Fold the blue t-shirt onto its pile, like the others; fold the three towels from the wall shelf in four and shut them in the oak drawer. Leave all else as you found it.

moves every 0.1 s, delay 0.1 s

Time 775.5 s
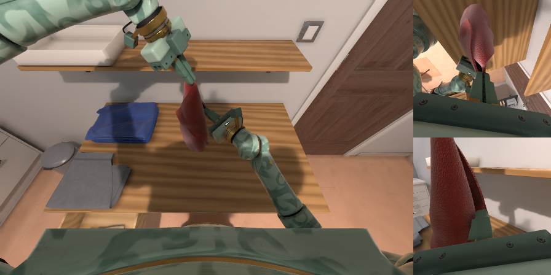C554 R499598350436508577574477564000e568614248 L490561342544590506545472585002e405526302 E500554

hold
hold
hold
hold
hold
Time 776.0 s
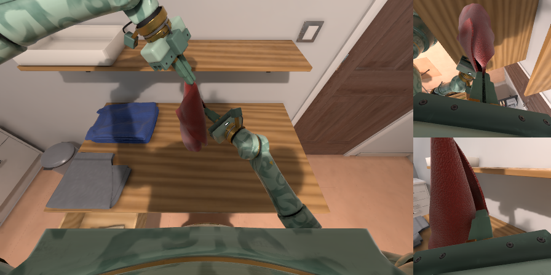C554 R499598350436508577574477564000e568614248 L490561342544590506545472585002e405526302 E500554

hold
hold
hold
hold
hold
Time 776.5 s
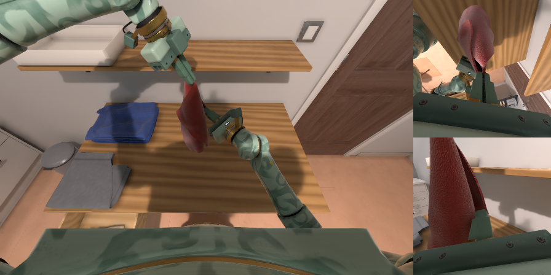C554 R499598350436508577574477564000e568614248 L490561342544590506545472585002e405526302 E500554

hold
hold
hold
hold
hold
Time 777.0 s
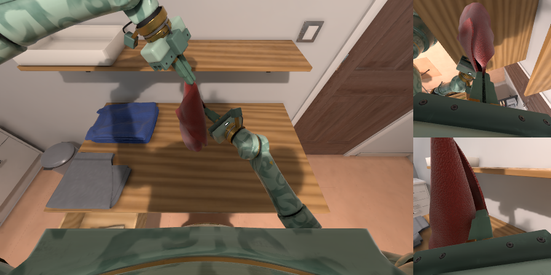C554 R499598350436508577574477564000e568614248 L490561342544590506545472585002e405526302 E500554

hold
hold
hold
hold
hold
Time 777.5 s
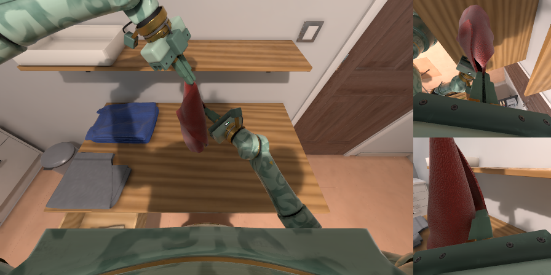C554 R499598350436508577574477564000e568614248 L490561342544590506545472585002e405526302 E500554

hold
hold
hold
hold
hold
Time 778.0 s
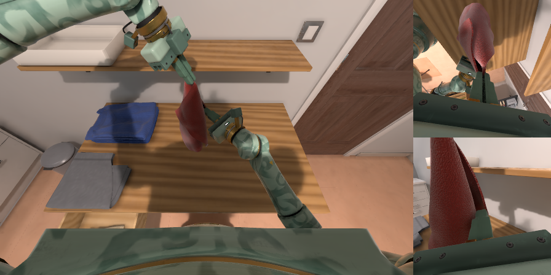C554 R499598350436508577574477564000e568614248 L490561342544590506545472585002e405526302 E500554

hold
hold
hold
hold
hold
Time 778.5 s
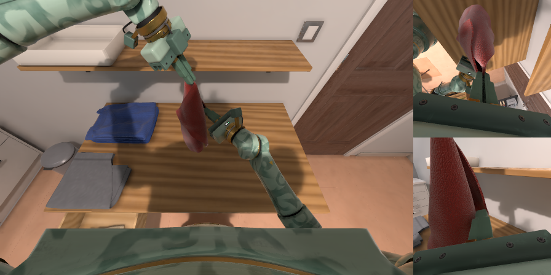C554 R499598350436508577574477564000e568614248 L490561342544590506545472585002e405526302 E500554

hold
hold
hold
hold
hold
